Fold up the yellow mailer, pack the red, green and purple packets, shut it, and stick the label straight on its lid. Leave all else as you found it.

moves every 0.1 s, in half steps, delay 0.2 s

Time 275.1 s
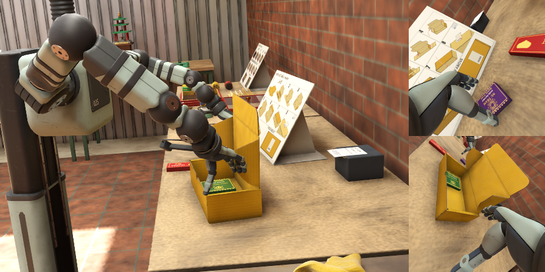C514 R503598530506600507557491581081t512474594i518605594m504606595r489605592e435507497 L519618702505600499404505528080t512507604i518416606m503414606r489414602e432542730

L499528499
L496516498
hold
hold
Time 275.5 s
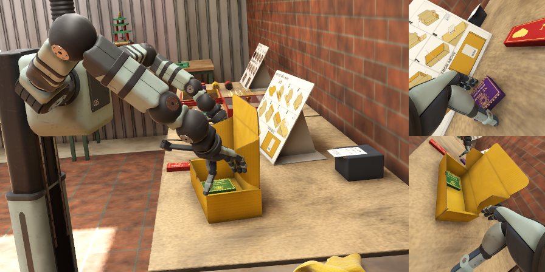C514 R504598530506600507557491581081t512474594i518605594m504606595r489605592e435507497 L519627703505600499404505527080t512507604i518416606m503414606r489414602e439537728

hold
hold
L499498501
L497496503
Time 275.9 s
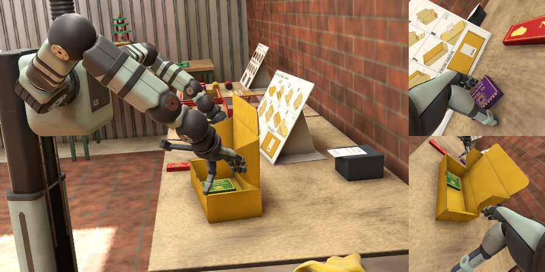C514 R503598530506600507557491581081t512474594i518605594m504606595r489605592e435506497 L519628703505600499404505527080t512507604i518416606m503414606r489414602e440537728

hold
hold
hold
Lt500496500i500500499m500502499r500503500
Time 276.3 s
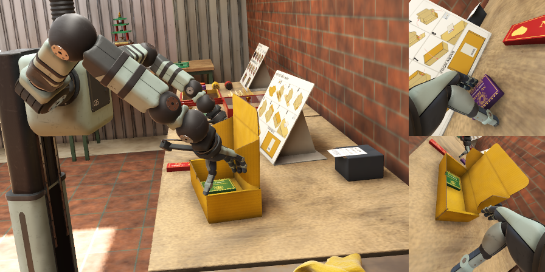C514 R503598530506600507557491581081t512474594i518605594m504606595r489605592e435507497 L519628704505600499404505527080t512507604i518416606m503414606r489414602e439537729

Lt500494500i500501499m500504499r500504500
Lt500495500i500501499m500504500r500504500
Lt500495500i500499499m500506500r500504500
Lt500495500i500497498m500505500r500504500
Lt500495500i500497498m500505500r500504500
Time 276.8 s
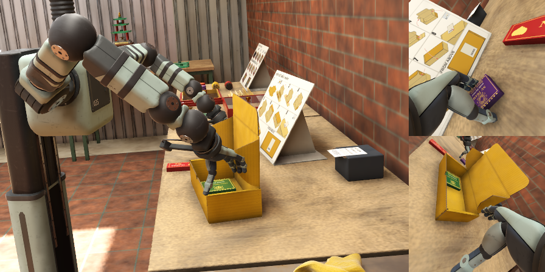C514 R503598530506600507557491581081t512474594i518605594m504606595r489605592e435507497 L519628704505600499404505527072t513503604i518419607m503417605r489417602e439537729

Lt500495500i500492498m500505500r500504500
Lt500495500m500505500r500504500
Lt500495500m500505500r500504500
Lt500495500m500505500r500504500
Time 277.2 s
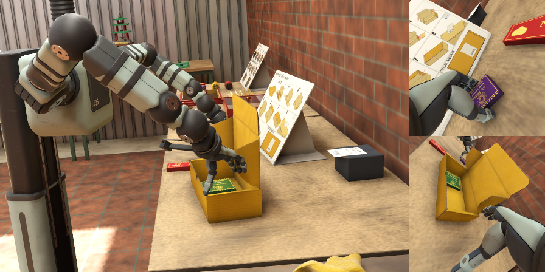C514 R503598530506600507557491581081t512474594i518605594m504606595r489605592e435507497 L518628704505600499404505527062t513496604i518419607m503424605r489423602e439537729

Lt500500501m501500500r500501500
Lt500495500i500503501m500501500r500499500
Lt500489500i500506502m500503500
Lt501485498i500508502m500504499
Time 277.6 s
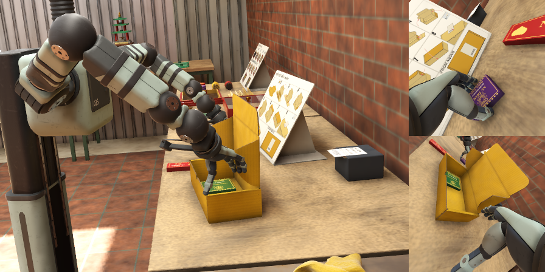C514 R503598530506600507557491581081t512474594i518605594m504606595r489605592e435507497 L519628704505600499404505527061t513493605i518413605m503427605r489427602e439537729

Lm500506499
Li500504501m500509499r500502500
Lt499490499i500503500m501511499
Lm501512499r501503500
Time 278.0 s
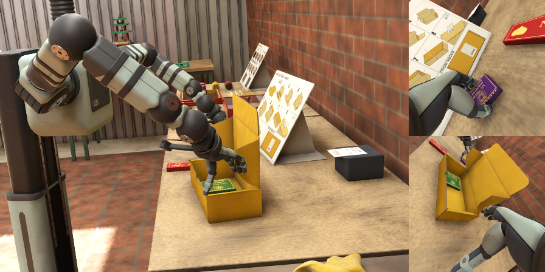C514 R503598530506600507557491581081t512474594i518605594m504606595r489605592e435507497 L518628704505600499404505527052t514488604i518421607m503425605r489425602e439537729

Lt498489499m501511499r501503500
L497492500m500510499
L497480500
L497462500
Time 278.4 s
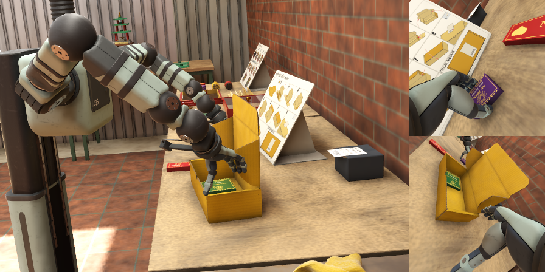C514 R503598530506600507557491581081t512474594i518605594m504606595r489605592e435507497 L518628704505600499404505527051t514489605i518424607m503427605r490426602e439537729

L497442497
L497430497e461536508
L496426498e474520504
L490432480500508500500
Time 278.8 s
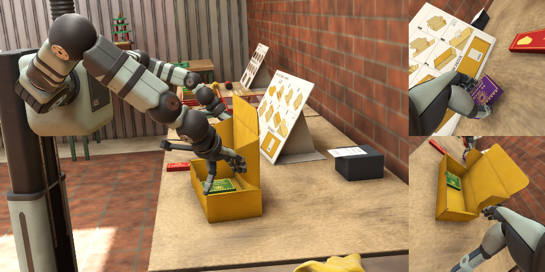C514 R503598531506600507557491581081t512474594i518605594m504606595r489605592e435507497 L519618703505600499404506526051t514489605i518424607m503427605r490426602e432543730

L479442444499522501500
L471446421500532500500
L469446415500534500500
L469448415500534500500
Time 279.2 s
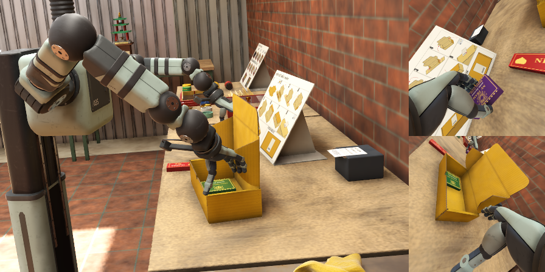C514 R503598531506600507557491581081t512474594i518605594m504606595r489605592e435507497 L517606698505600498406506534051t513489605i518424607m503427605r490426602e428546731

L470450416500534500500
L470450416499534501500
L470448416499534501500t497488498m501509498r500502500
L469448415500536500500
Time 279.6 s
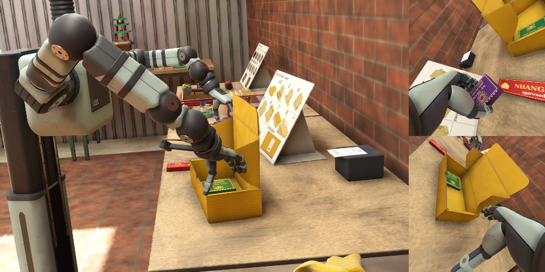C514 R503598530506600507557491581081t512474594i518605594m504606595r489605592e435507497 L510593677505600497420506560051t513489605i518424607m503427605r490426602e431542731

L469448415500534500500
L470448416500534500500
L469448415499536499500
L467448416497534500500
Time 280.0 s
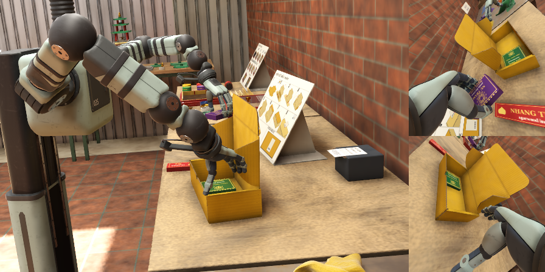C514 R503598530506600507557491581081t512474594i518605594m504606595r489605592e435506497 L504582658503600496438505579051t512489604i518424607m503427605r490426602e439530728

L469448418499534501500
L470452416500534500500
L472454412500534500500
L478468410499530501500
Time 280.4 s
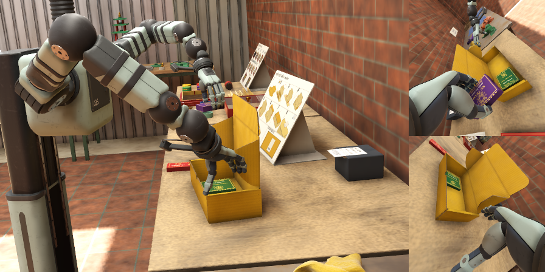C514 R503598530506600507557491581081t512474594i518605594m504606595r489605592e435506497 L497571639502600495462505592051t512489604i518424607m503427605r490426602e447515722

L486490404497522500500
L495516405499514499500t500488498m501509499
L503536411500508500500
L507548415
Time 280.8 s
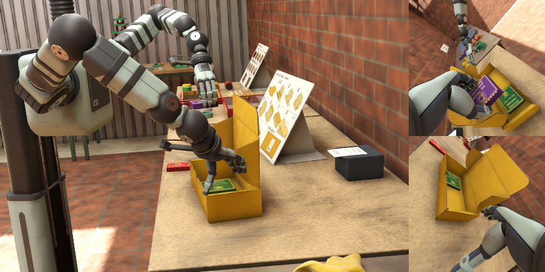C514 R503598530506600507557491581081t512474594i518605594m504606595r489605592e435506497 L494566621501600495479505598051t512489604i518424607m503427605r490426602e458503708

L511554417e564516418
L513556419
L513556419
L514556417
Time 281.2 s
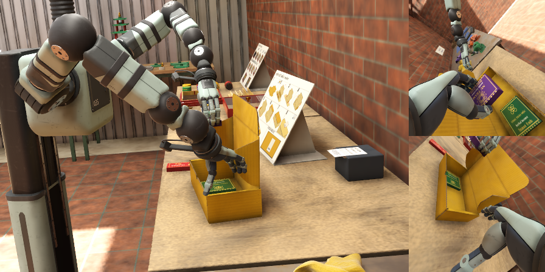C514 R503598530506600507557491581081t512474594i518605594m504606595r489605592e435506497 L496578599500600495483505599051t513489604i518424607m503427605r490426602e472502690

L513556419
L513556419
L513556419
L510540440
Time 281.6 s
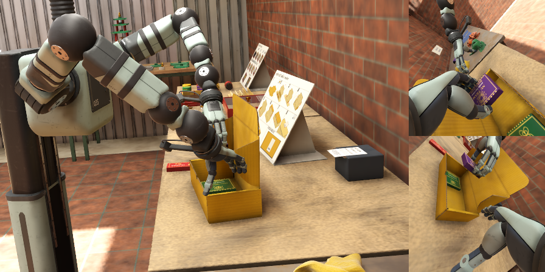C514 R503598530506600507557491581081t512474594i518605594m504606595r489605592e435506497 L499590580500600495483505598051t513489604i518424607m503427605r490426602e482508671

L503518473
hold
hold
L500498506499500499500
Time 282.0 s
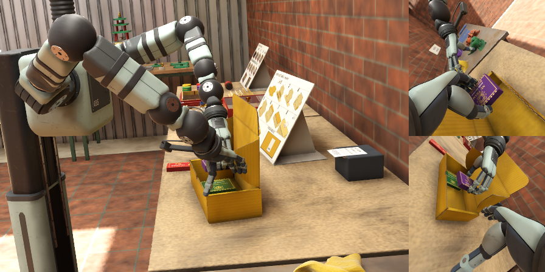C514 R503598530506600507557491581081t512474594i518605594m504606595r489605592e435506497 L501598569500600495483505598051t513489604i518424607m503427605r490426602e486514657

hold
hold
hold
hold
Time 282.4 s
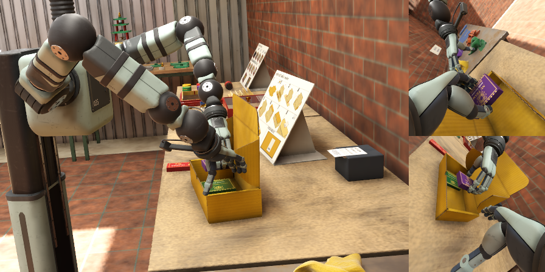C514 R503598530506600507557491581081t512474594i518605594m504606595r489605592e435506497 L501598570501600494483506598051t513489604i518424607m503427605r490426602e486514657

L498498504e503508503
L500498506
hold
R499498501
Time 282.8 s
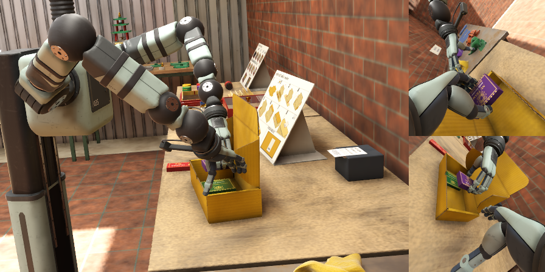C514 R503598530506600507557491581081t512474594i518605594m504606595r489605592e435506497 L501598570500600494483506598051t513489604i518424607m503427605r490426602e486515657

hold
L501502501
L515516505501500499500
L528532507
L521546505
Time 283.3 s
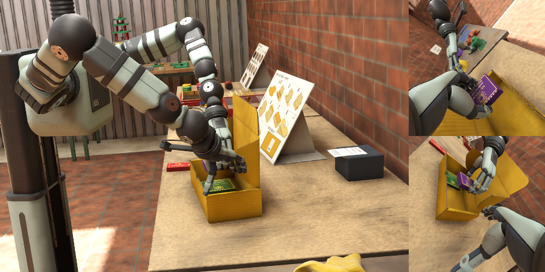C514 R503598530506600507557491581081t512474594i518605594m504606595r489605592e435506497 L502598570501600494483506598051t513489604i518424607m503427605r490426602e486515658

L508556503
L501558501
L499558501
L497558503
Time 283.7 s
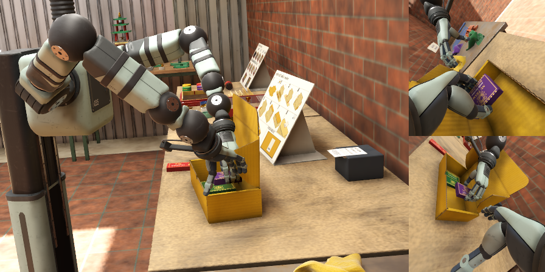C514 R504598530506600507557491581081t512474594i518605594m504606595r489605592e435506497 L506609571501600495483505598051t513489604i518424607m503427605r490426602e488522655

L498556504
L500542503e503540494
L497528503
L497520503
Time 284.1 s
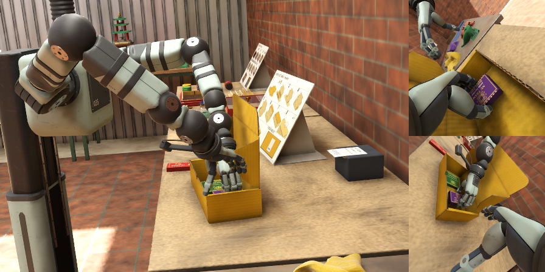C514 R503598530506600507557491581081t512474594i518605594m504606595r489605592e435506497 L506622571501600495483505598051t513489604i518424607m503427605r490426602e489530653

L499518501
L499510501
hold
hold
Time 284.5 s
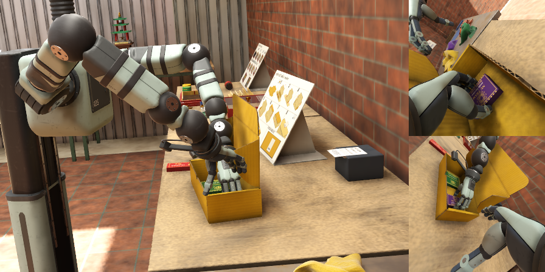C514 R503598530506600507557491581081t512474594i518605594m504606595r489605592e435506497 L506627571501600495483505598051t513489604i518424607m503427605r490426602e489535652

Lt500491499m501507499r500502500
Lt500497500m500502500r500501500
Lt500501500m500499500r500499500
Li500499500
Li500498500m500499500r500499500
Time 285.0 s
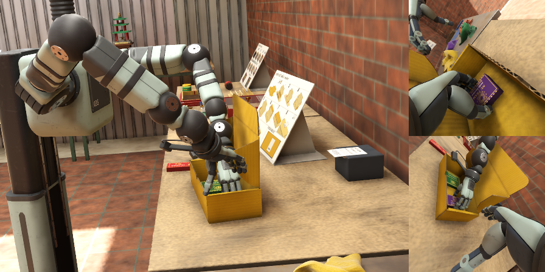C514 R503598530506600507557491581081t512474594i518605594m504606595r489605592e435506497 L505627571501600495483505598052t513490604i518424607m503426605r490426602e489536652

Lt500501500i500498500m500499500r500498500
Lt500503500i500497500m500497500r500497500
Lt499509500i500494499m500494500r500493500
Lt499512500i500493498r500495500
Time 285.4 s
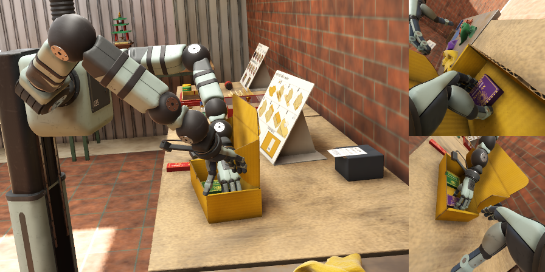C514 R503598530506600507557491581081t512474594i518605594m504606595r489605592e435506497 L505627571501600495483505598056t513491604i518421607m503424605r489424602e489536652

Lt500509500i500494498
Li500495498r500499500
hold
Li500496499
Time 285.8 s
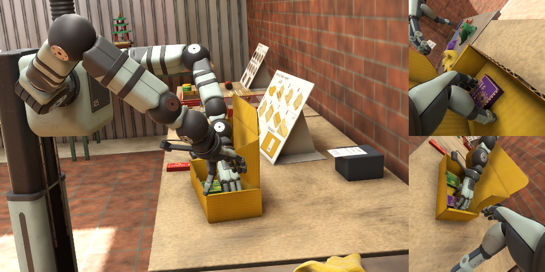C514 R503598530506600507557491581081t512474594i518605594m504606595r489605592e435506497 L506627571501600495483505598073t513503604i518416606m503419605r489418602e489536652

Li500497499
Li500499499
Li500501500
Li500502500
Lt500501500i500501500m500499500r500499500
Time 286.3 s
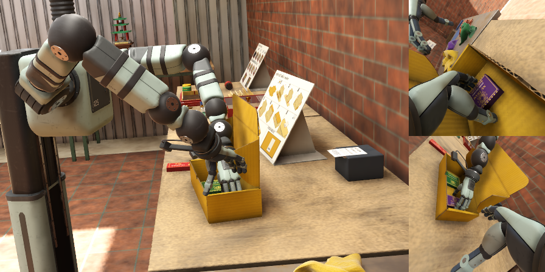C514 R503598530506600507557491581081t512474594i518605594m504606595r489605592e435506497 L506627571501600495483505598074t513503604i518414605m503419605r489418602e489536652

L498486504i500501500
L497466503i500501500
L496438501i500502500
L493414501
L491404502
